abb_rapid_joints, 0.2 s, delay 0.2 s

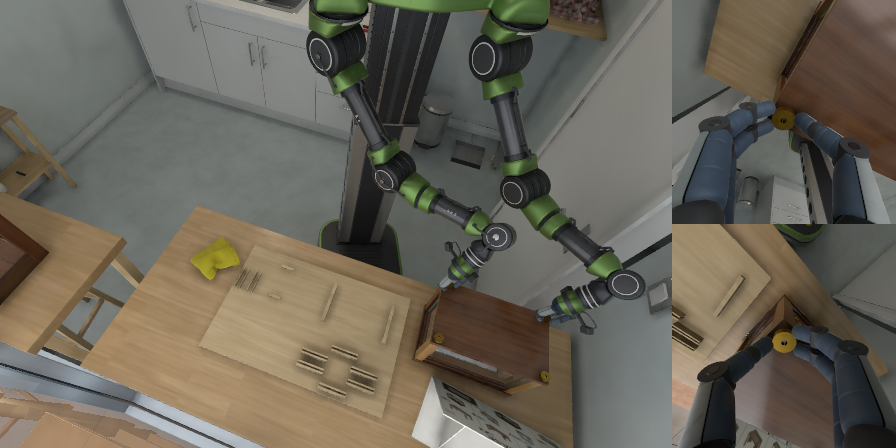R joints -45 39 63 -41 -109 -85, 549 146 1067, 0 0 -100, -48 88 0, 21, tips 0 -20 145, 12 17 146, -12 18 146. L joints 25 42 57 40 -110 79, 655 418 1068, 0 0 -100, 6 -100 0, 21, tips 0 20 145, 12 -18 146, -12 -18 146. Torso joints 786. Base. Camera 973 -274 2038, -55 7 -83, 3 100 6
T_ROB_R: MoveAbsJ [-44.8,38.7,63.1,-41.1,-109.1,-85.1], vmax, fine, tool0;
T_ROB_R: g_MoveTo 20.6;
T_ROB_R: Set_thumb [0.0,-20.2,144.8];
T_ROB_R: Set_index [11.5,17.4,146.0];
T_ROB_R: Set_middle [-11.5,17.6,145.8];
T_ROB_L: MoveAbsJ [25.1,42.4,56.7,39.6,-110.4,78.9], vmax, fine, tool0;
T_ROB_L: g_MoveTo 20.7;
T_ROB_L: Set_thumb [0.0,20.1,144.9];
T_ROB_L: Set_index [11.5,-17.7,145.8];
T_ROB_L: Set_middle [-11.5,-17.7,146.2];
Set_torso [786.2];
Set_base [0.0,0.0,0.0];

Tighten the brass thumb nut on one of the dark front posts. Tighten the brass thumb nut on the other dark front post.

T_ROB_R: MoveAbsJ [-44.6,30.6,77.0,-37.0,-90.6,-117.3], vmax, fine, tool0;
T_ROB_R: g_MoveTo 25.6;
T_ROB_R: Set_thumb [0.0,-22.2,143.9];
T_ROB_R: Set_index [11.5,20.7,146.0];
T_ROB_R: Set_middle [-11.5,20.7,145.8];
T_ROB_L: MoveAbsJ [25.3,33.8,71.9,38.2,-92.3,111.8], vmax, fine, tool0;
T_ROB_L: g_MoveTo 24.5;
T_ROB_L: Set_thumb [0.0,20.9,143.8];
T_ROB_L: Set_index [11.5,-20.8,145.8];
T_ROB_L: Set_middle [-11.5,-20.2,146.0];
Set_base [0.2,0.1,0.0];
